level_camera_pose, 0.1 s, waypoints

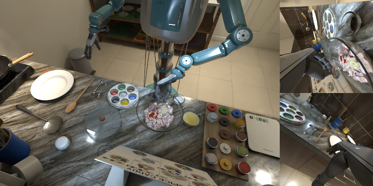R -327 693 927, 0 100 0, -47 0 -88, 96, tips 15 -12 123, 21 106 124, 4 106 125. L 115 662 489, -6 56 -83, 99 -4 -10, 0, tips 16 -39 124, 25 -52 125, 7 -53 125. Base. Camera 796, -1 78 63, 100 1 0
R418673482500600500453500412096t500500500i500500500m500500500 L529666372494556417599496490000t500500500i500500500m500500500 B500500500

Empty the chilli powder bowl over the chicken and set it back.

L532665379496568427600509503000t504468483i494516492m498516490 B500499500
